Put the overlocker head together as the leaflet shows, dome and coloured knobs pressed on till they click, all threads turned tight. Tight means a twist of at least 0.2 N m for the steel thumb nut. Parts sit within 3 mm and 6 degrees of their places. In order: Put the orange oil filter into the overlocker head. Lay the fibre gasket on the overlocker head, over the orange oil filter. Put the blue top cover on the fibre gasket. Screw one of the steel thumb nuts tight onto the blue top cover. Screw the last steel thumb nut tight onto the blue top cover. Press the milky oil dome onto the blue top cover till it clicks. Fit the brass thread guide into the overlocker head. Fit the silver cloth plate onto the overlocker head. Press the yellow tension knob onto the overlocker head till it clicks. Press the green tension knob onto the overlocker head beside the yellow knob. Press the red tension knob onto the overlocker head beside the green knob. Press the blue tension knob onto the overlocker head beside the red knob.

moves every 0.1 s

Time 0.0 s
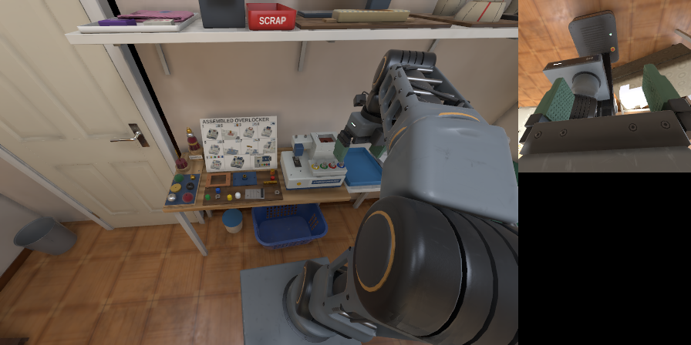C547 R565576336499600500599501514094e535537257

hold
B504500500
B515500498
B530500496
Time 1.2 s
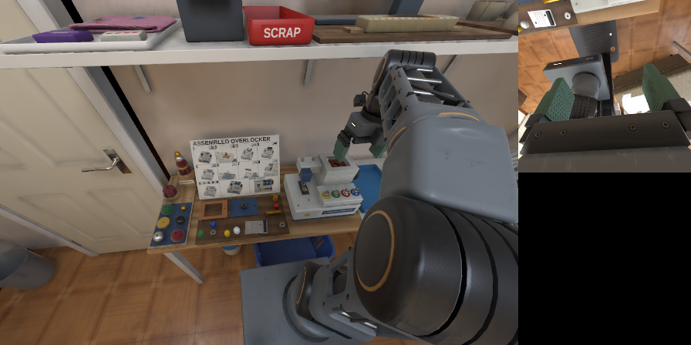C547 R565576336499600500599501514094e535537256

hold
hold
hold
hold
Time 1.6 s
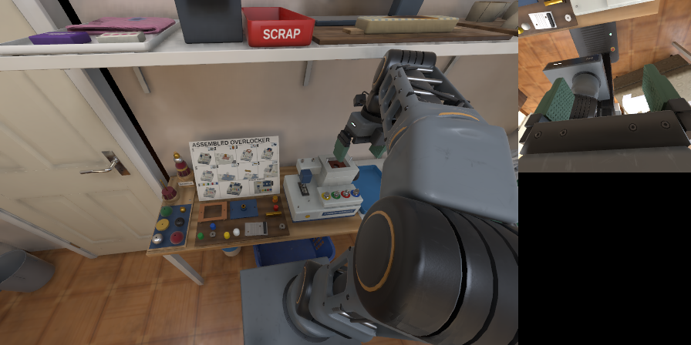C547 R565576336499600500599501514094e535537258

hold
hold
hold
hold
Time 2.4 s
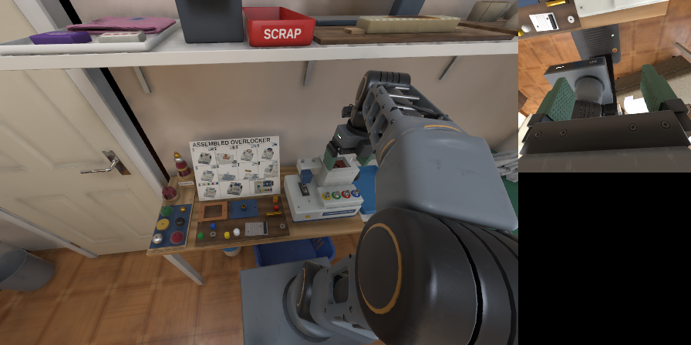C547 R558587336499600500599501514085e534537255

R469548511500500500460
R467549516500500500460
R467551520500501500468
R468550523
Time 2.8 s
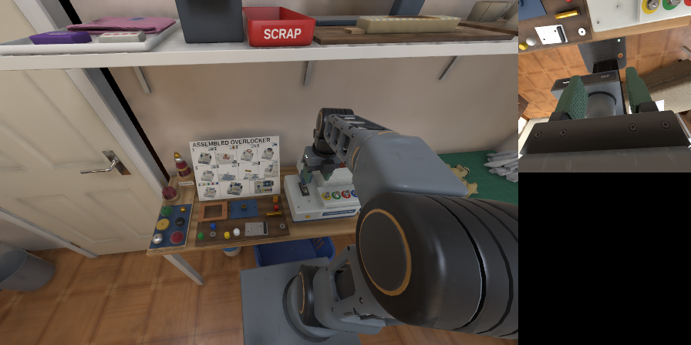C547 R544609343500600499599500513049e537536260

R470549526
R471549529
R472548530
R473548531501501501500
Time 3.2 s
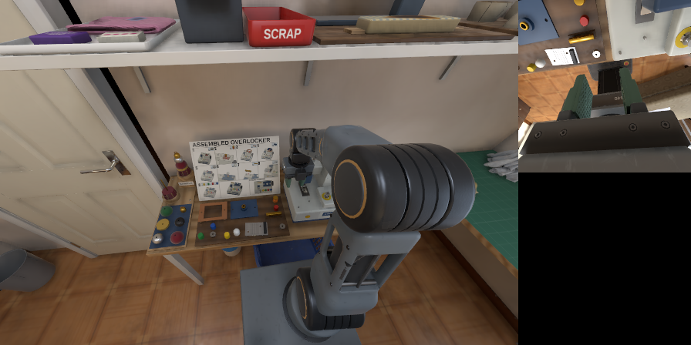C547 R532629355500600499599500512040e537538279

R474549532
R476550533
R479551531
R482552528501501500500
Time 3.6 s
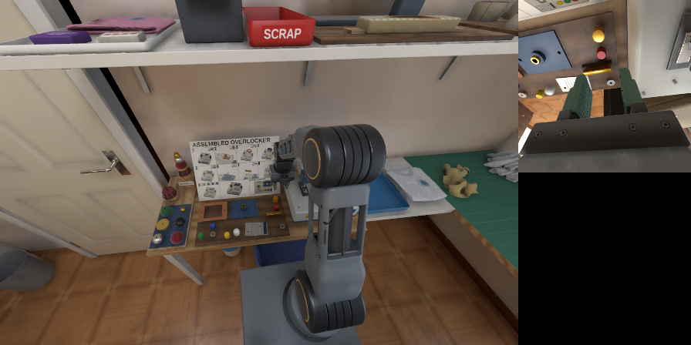C547 R522651368500600499599500511040e532546301

R487549522
R492542515
R497531507
R499523503
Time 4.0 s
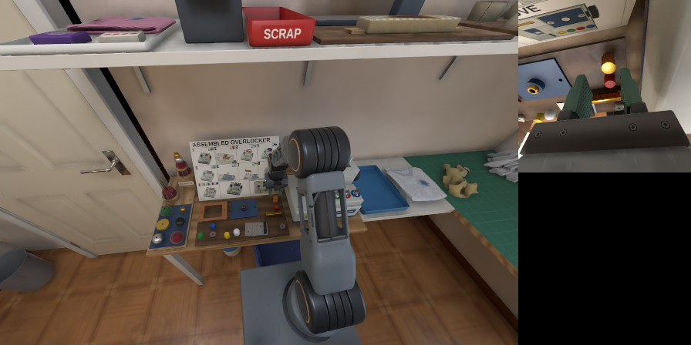C547 R519668373500600500599500510040e529555315

R500511502
hold
R501500500
R500500500
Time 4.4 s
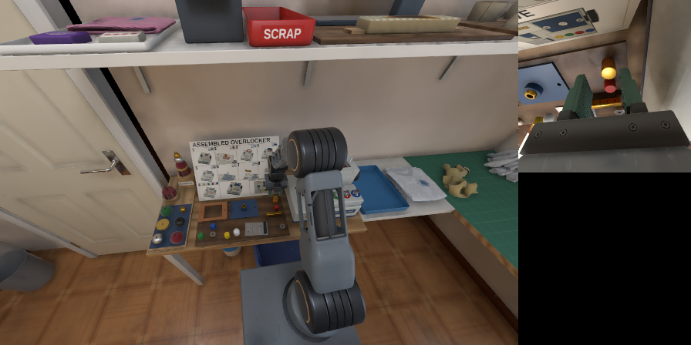C547 R519669373500600500599500510040e529557316

R500501500
R503505497
R506511494
R504517495
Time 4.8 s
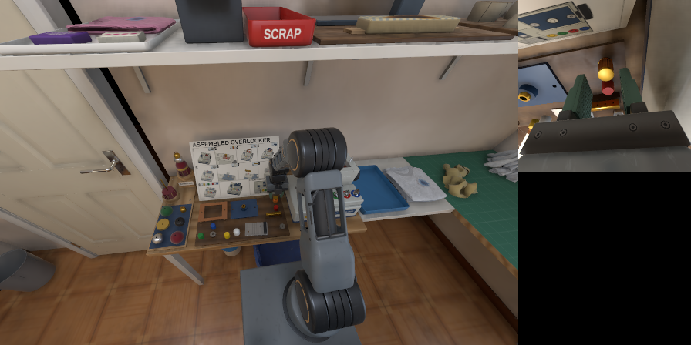C547 R520673371500600500599500510040e529557317

R501521498
R500519500
R500513500
R500506500
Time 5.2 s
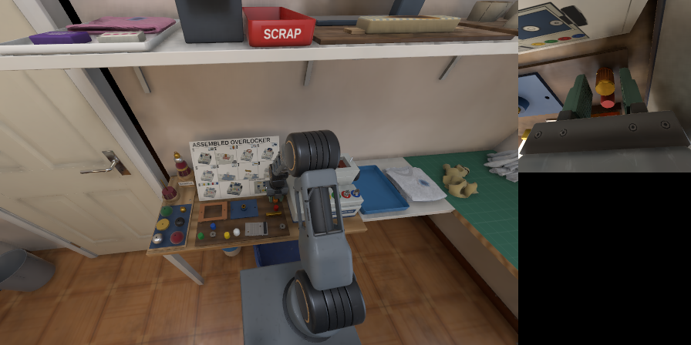C547 R520680371500600500599500510040e529561321

R500502500
hold
R501500500500500500460
hold
R500500500
hold
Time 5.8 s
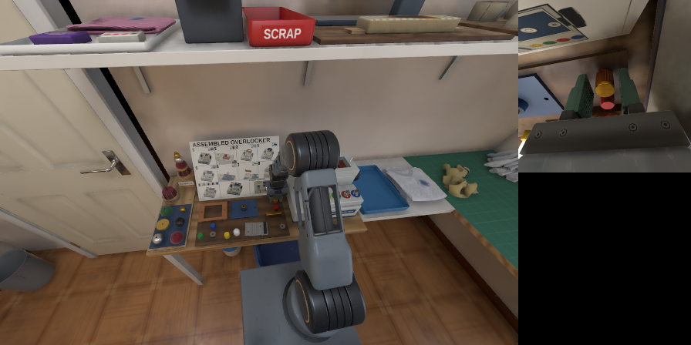C547 R521680371500600500599500510032e529562321

hold
hold
hold
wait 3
R500488500
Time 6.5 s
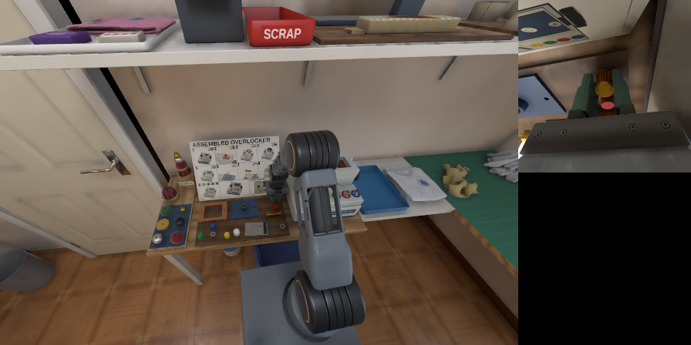C547 R521680371500600500599500510023e529562321

R501475499
R503459498
R506449497
R511442496
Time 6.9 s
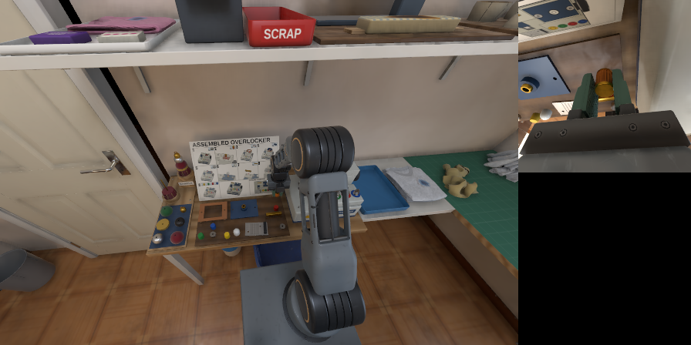C547 R522664371500600501599500510023e531553312

R516441493
R523441492
R529444492499500499500
R536447494
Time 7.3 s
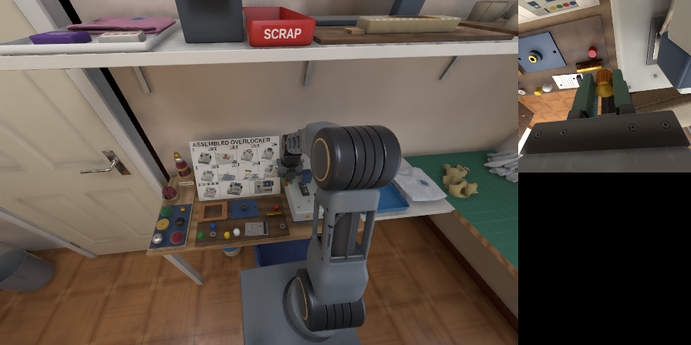C547 R531639367500600500599500511023e535543296

R541452496
R546457500
R551460504
R554467510
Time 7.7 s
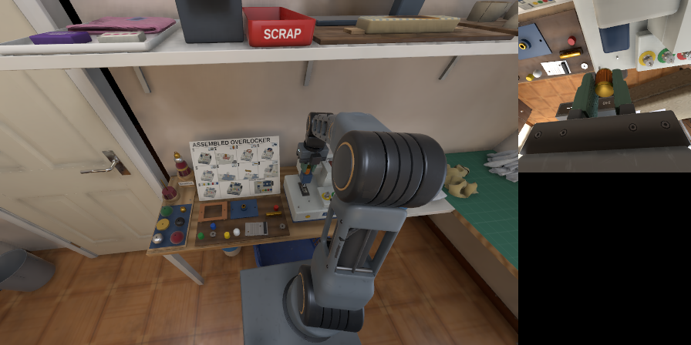C547 R550619367500600500599500511023e540540288

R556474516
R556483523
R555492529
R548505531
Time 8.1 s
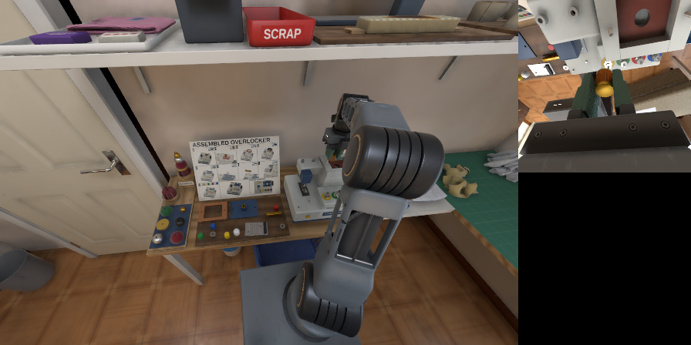C547 R574611376500600500599500511023e548544297

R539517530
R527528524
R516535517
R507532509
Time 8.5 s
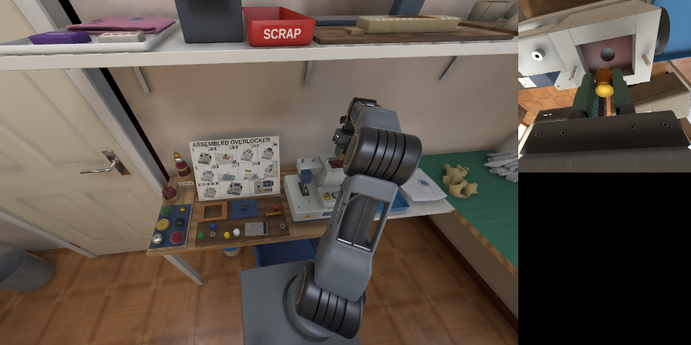C547 R586621386500600500599500511023e555553309

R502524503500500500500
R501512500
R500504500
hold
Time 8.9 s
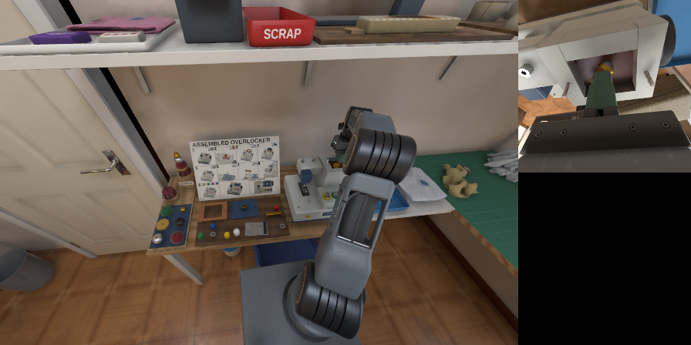C547 R587627387500600500599500511000e556555311

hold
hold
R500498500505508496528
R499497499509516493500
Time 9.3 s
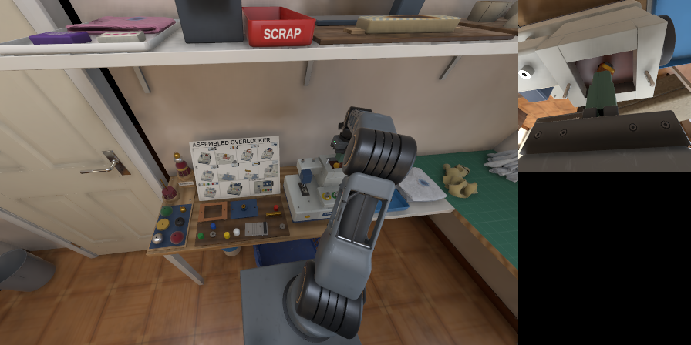C547 R587627387502600502600498506000e556554310

R498496498511518492500
R499498499512518492500
R499498500513518493500
R499498499514518494500
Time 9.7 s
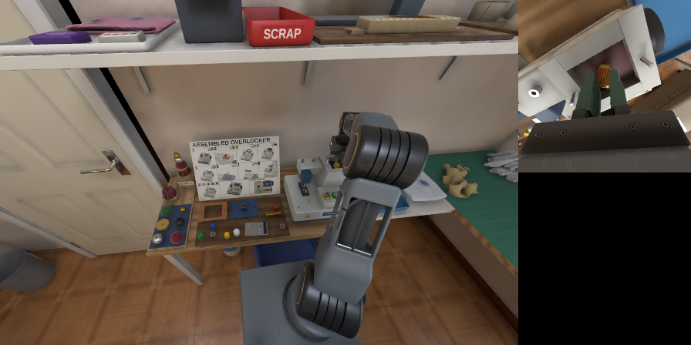C547 R586626386516597517597488477020e551548303

R499498499514518494500
R499499499515518495500
R498499499515517496500
R498499498514516497500
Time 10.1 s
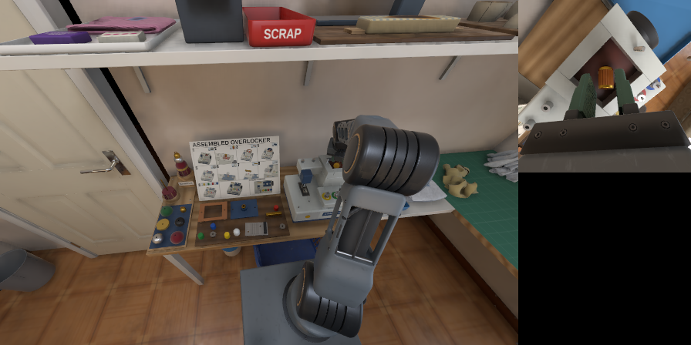C547 R586626386530590531586489450028e548544297

R498499499509510498500
hold
hold
R501500500500500500500
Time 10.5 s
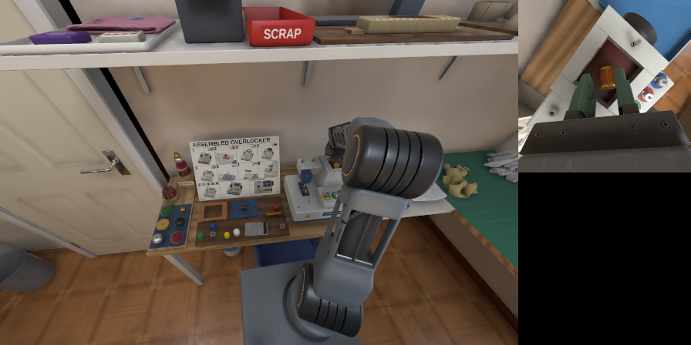C547 R585626386534587536581491442028e547543295

hold
R501501498501499499500
R502503497502498499500
R502504499
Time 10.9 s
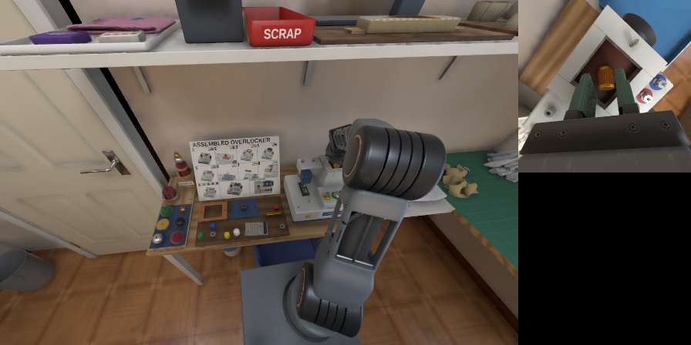C547 R586626385535586538582492443028e547543295

R502505501
R501505502
R501505501
R501505501
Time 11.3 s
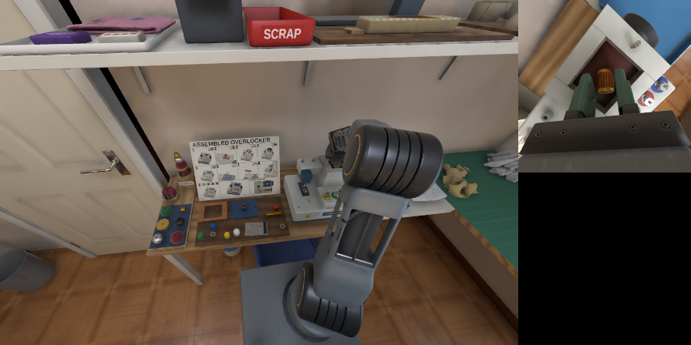C547 R587628385535586538582492443028e547544296

R501505501
R501505502
R501505502
R501504501
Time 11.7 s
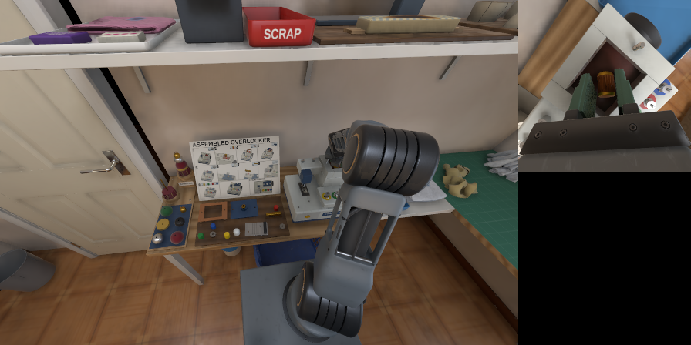C547 R587631386535586538582492443028e548545297

R501503501
R501503501
R501503501
hold
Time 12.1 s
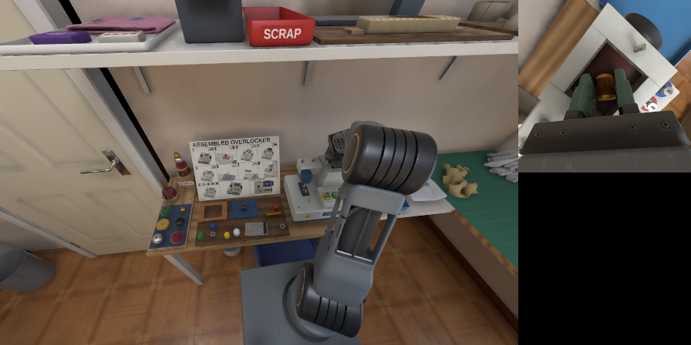C547 R587632386535586538582492443028e548545298

hold
R500500500500499500496
hold
hold
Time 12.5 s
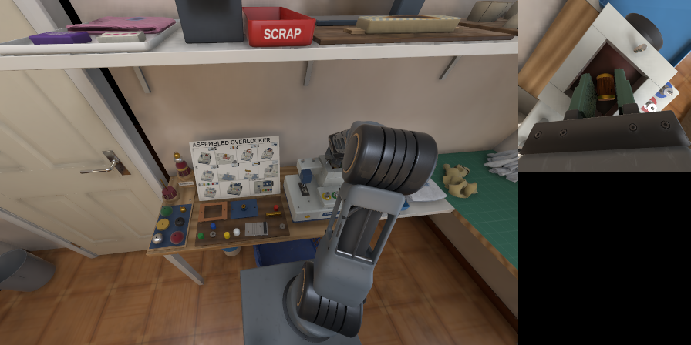C547 R587632386534586538583492444028e548545298

hold
hold
R500500500500501500496
hold
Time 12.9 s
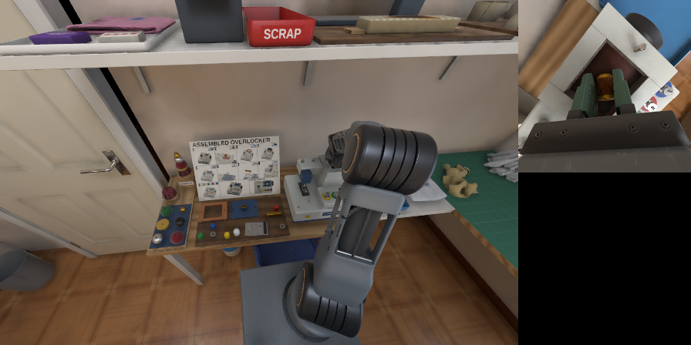C547 R587632386535586538582492443023e548545298

hold
hold
R500500500500499500506
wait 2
R500499500
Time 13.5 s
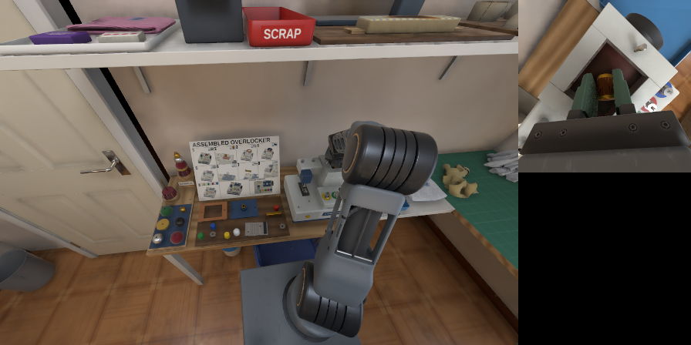C547 R587632386534586538583492444023e548545298

R500498500500501500500
R500496500498504502500
R500496500496508504500
R501496501493512507500
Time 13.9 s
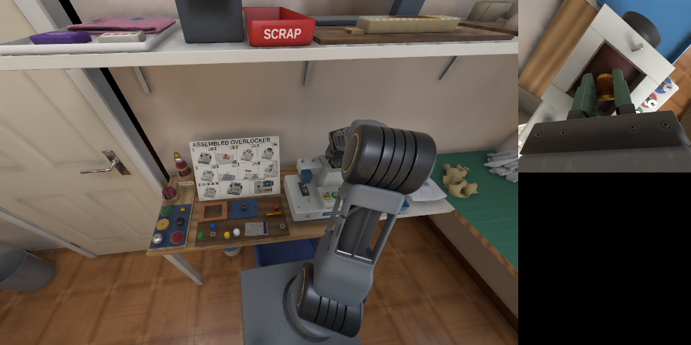C547 R587631386534588534579493439023e548545299

R501496501491515510500
R501497500490518514500
R502498500489520516500
R502499500490522518500
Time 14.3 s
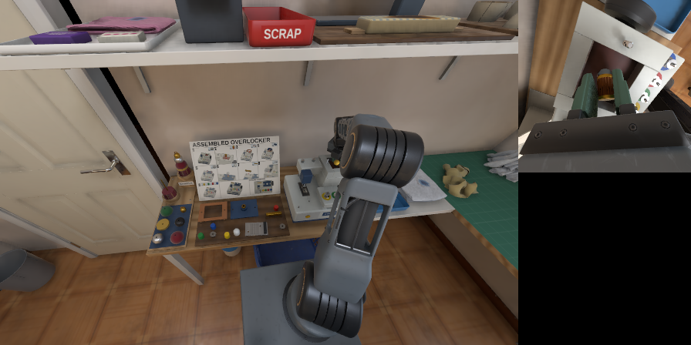C547 R588629387522597512562496422023e552550306

R502500500491522519500
R502501499492522519500
R502501499493522519500
R502502499494520519500
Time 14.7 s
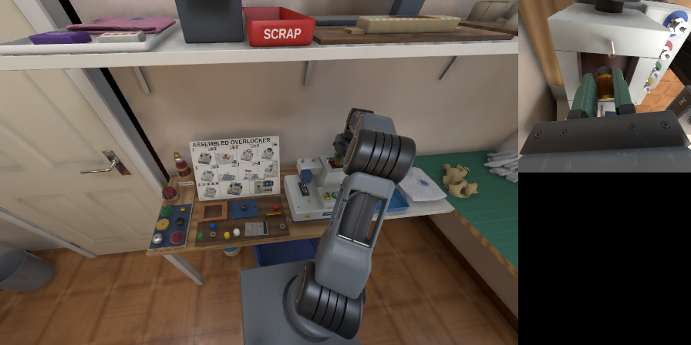C547 R589629386495600497534499406023e559557313

R501502499496517517500
R501502499498514514500
R500502499499511512500
R500502499499506509500
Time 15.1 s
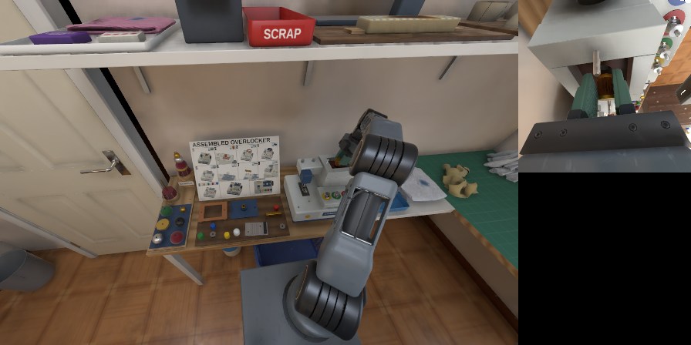C547 R589630386472596497513500401023e565562315

R501502499499502506500
hold
R500500500
hold
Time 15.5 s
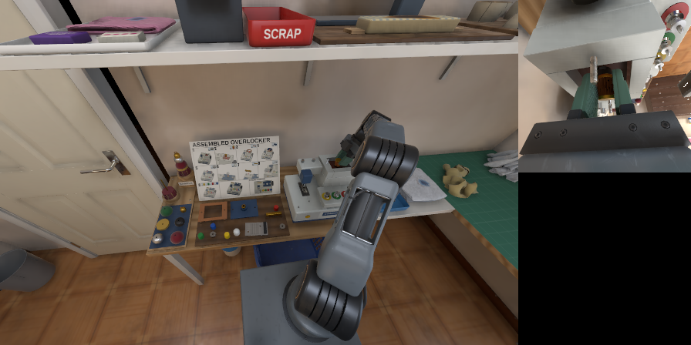C547 R589630386467594497511500401023e566563316

hold
R500501500500501500500
R500502501
R501504501
R501505501
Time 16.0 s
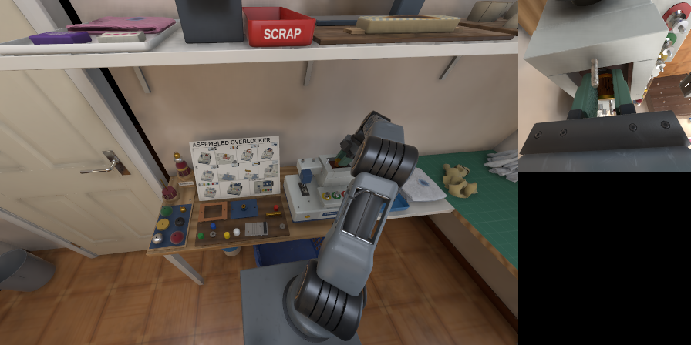C547 R589631386467594497510500401023e566563316

R501505500
R501504500
R501503500
R501503500
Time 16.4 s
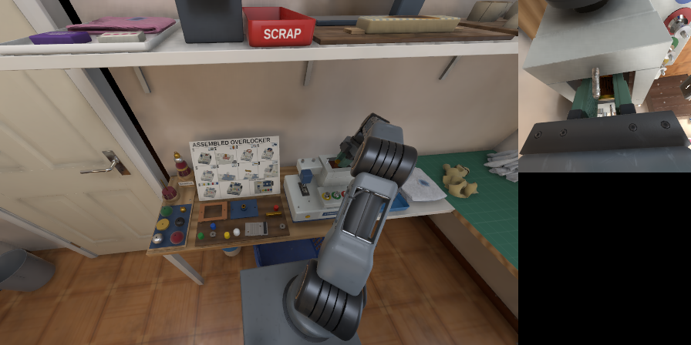C547 R590633386467594497510500401023e567564316

hold
R501502500
R501502501
hold
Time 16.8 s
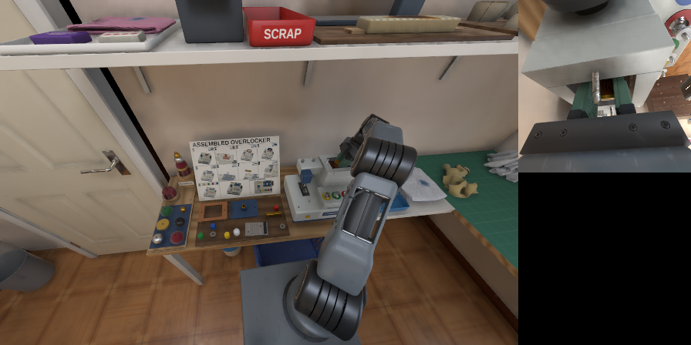C547 R590634387467594497510500401023e567565317

hold
R500500500
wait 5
R501500500500500500510
R501500500500500500508
hold
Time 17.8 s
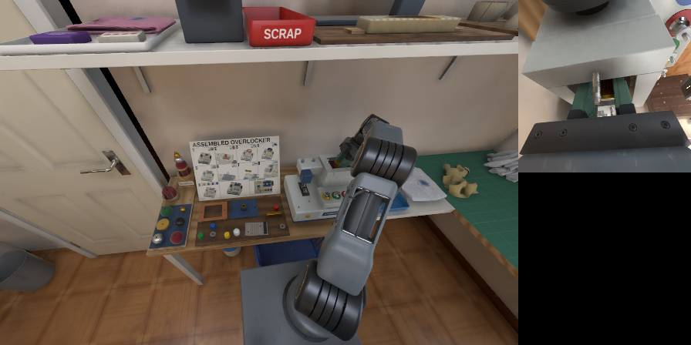C547 R590634387467594497510500400023e567565317

hold
hold
hold
hold
hold
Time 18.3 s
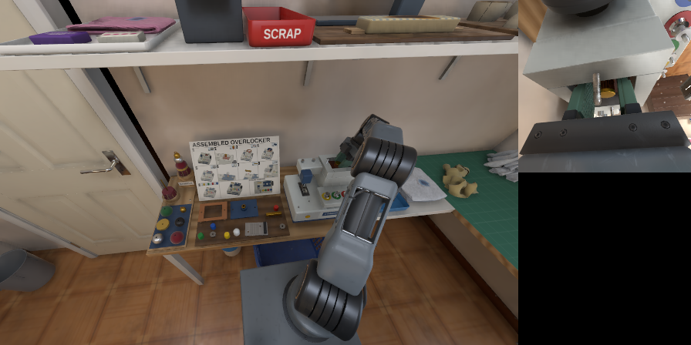C547 R590634387467594497510500400031e567565317

R500488500
R499476500
R494467498501497500500
R487464497501494500509
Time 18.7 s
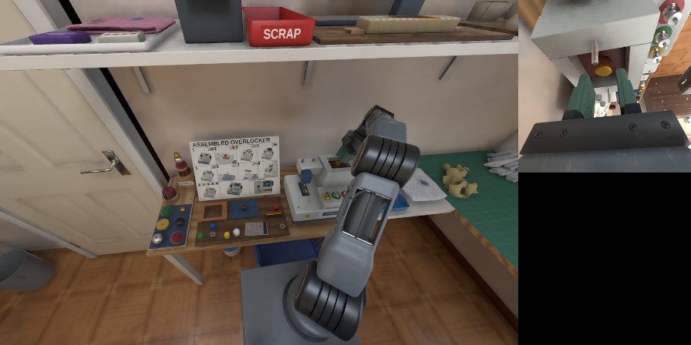C547 R588624386467594497513501401031e565562315

R472470494502492500500
R457481491502489500500
R445493488503486500500
R440503487504484500500
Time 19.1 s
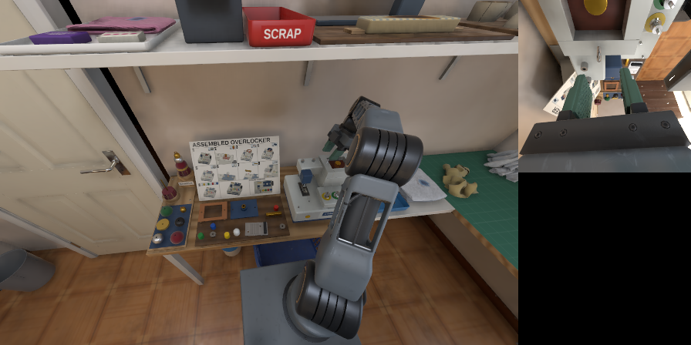C547 R569617382468595495530505405040e556553308

R439509487504482500500
R439513487504480500500
R439516487504479499500
R441518487504478498500
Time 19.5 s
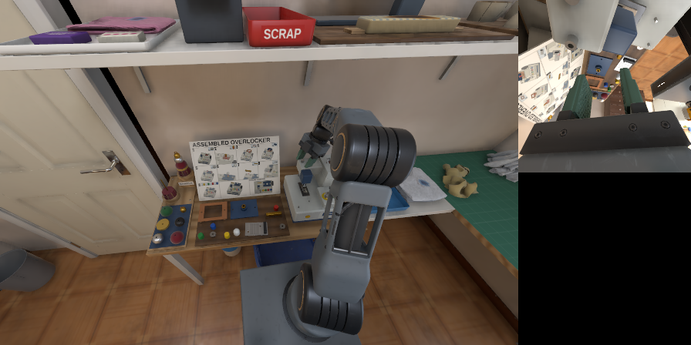C547 R542623376472596492557510418040e545547302

R440520487505477498500
R441521488505477498500
R442521488505477498500
R442523488505477497500
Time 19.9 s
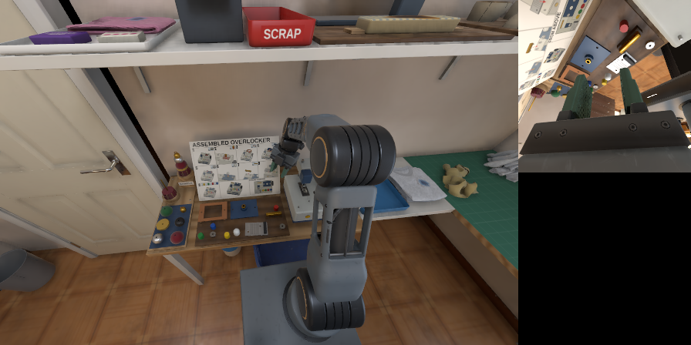C547 R517632371479597490582512444040e535545300

R443524488506477497500
R443524489506478497500
R444525489505479496500
R444527489505480495500
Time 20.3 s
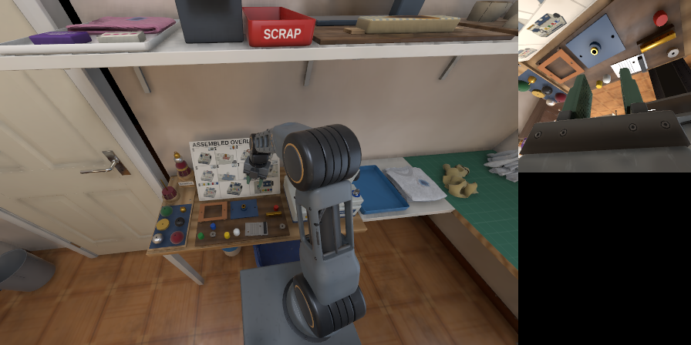C547 R492643365488599493596509474040e525547302

R444528489505481496500
R445529489505482496500
R446531490504483496500
R449532491504486496500
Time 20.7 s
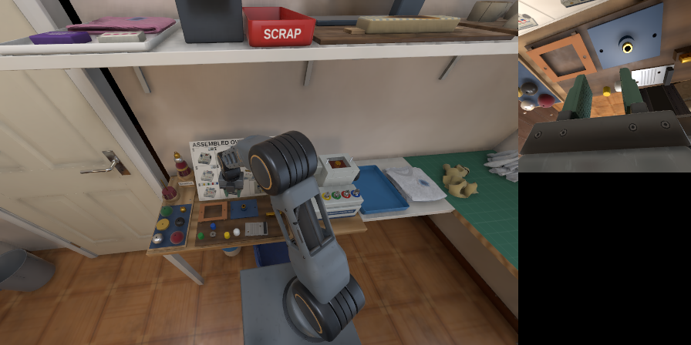C547 R469656361497600497600503501040e511554306

R458532492503489497500
R468531494502492498500
R482527497501495499500
R493521499501498500500
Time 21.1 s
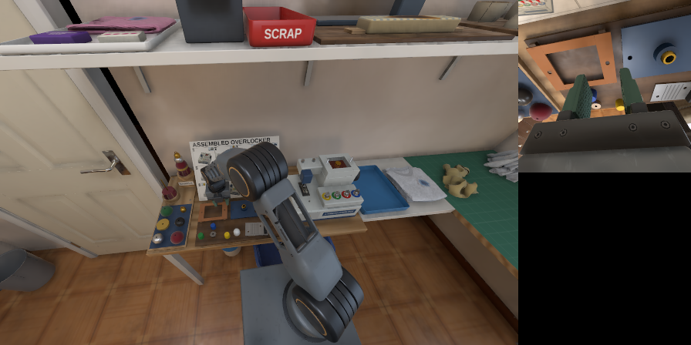C547 R458669358500600500599500512040e500563309

R499511500
hold
hold
hold
hold
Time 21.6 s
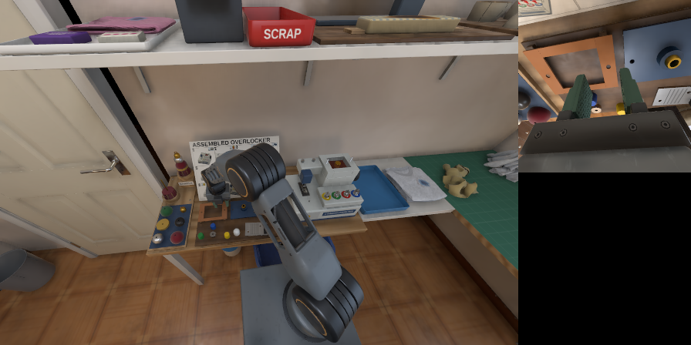C547 R457670358500600500599500512040e499564310

R503508498
R505516496500501500500
R504522497
R501523499
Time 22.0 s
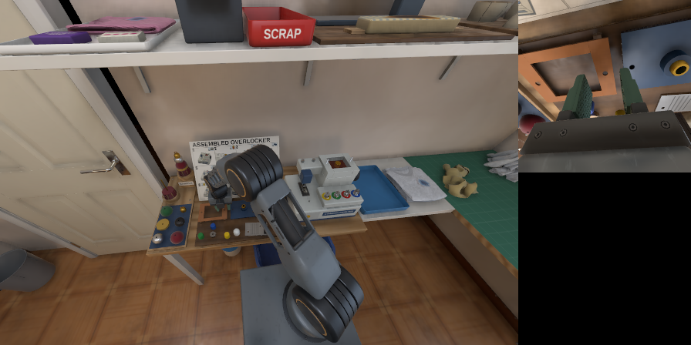C547 R459678357500600500599500511040e498566312

R500519500
R500512500
R500506500
hold
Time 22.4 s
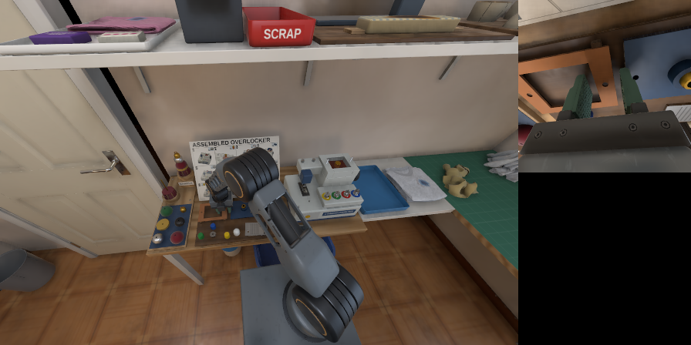C547 R459682357500600500599500511040e496570313

hold
R500499500500500500460
hold
hold
hold
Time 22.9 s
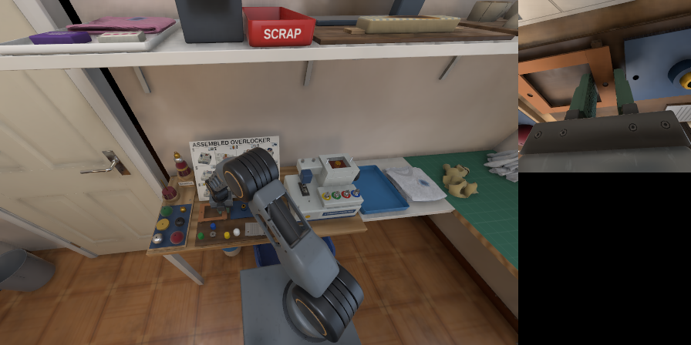C547 R459682357500600500599500511024e496570313

hold
hold
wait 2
R501490500
R504478501
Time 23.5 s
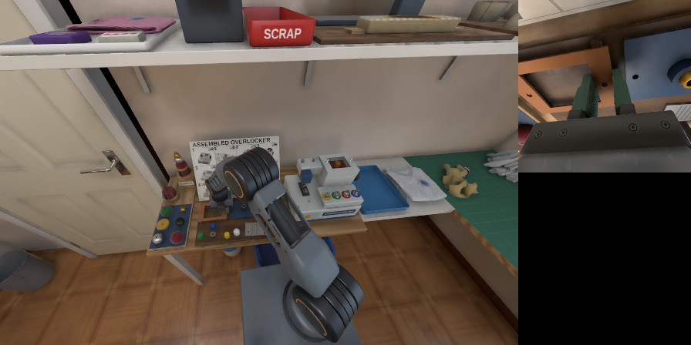C547 R459681357500600500599500511023e497569313

R515469503
R528465506
R540463509
R548463510
